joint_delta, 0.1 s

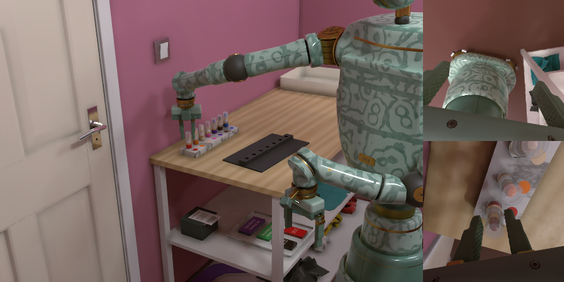R joints 81 35 115 48 -69 -83 62, 335 -707 76, 0 1 -100, -83 56 1, 29. L joints 26 -5 -44 88 62 -135 97, 385 -4 17, 0 0 -100, 0 -100 0, 110. Torso joints 374. Base. Camera 1239 897 801, -49 -78 -38, -84 55 -4

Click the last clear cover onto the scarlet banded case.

R502500499503501500498502 L500500500501500500500500 B500500500
